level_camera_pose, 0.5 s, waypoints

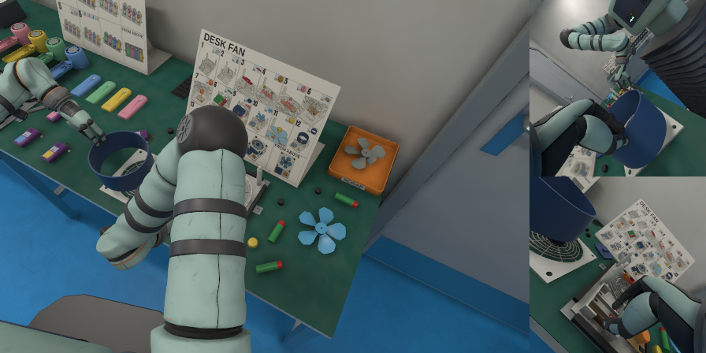R -183 687 305, 7 99 13, 46 -15 87, 8, tips 13 24 104, 13 53 105, 5 37 62. L -413 626 504, 25 96 -13, -85 29 45, 0, tips 13 -33 104, 18 -42 105, 3 -43 105. Base. Camera 738, 4 84 55, 100 -4 0
R454672326507599513546485587008t500500500i500500500m500500500 L397656376525596487415529545000t500500500i500500500m500500500 B500500500

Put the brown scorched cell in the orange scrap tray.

R455672327508599515546483587010t500499501i500502501m500500501 L397656376526596487415529545000t506464477i496533474m501519486
